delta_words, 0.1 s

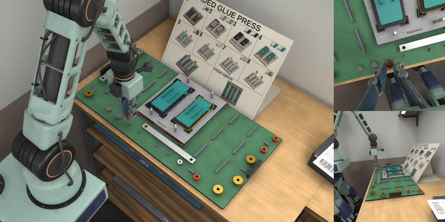R -113 1061 839, 1 100 1, 75 0 -66, 17. Base. Camera 1137, 1 78 62, 100 -1 0

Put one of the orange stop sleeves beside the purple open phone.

R right 20 up 21 away 9 tipaway 0 close 6 B500500500
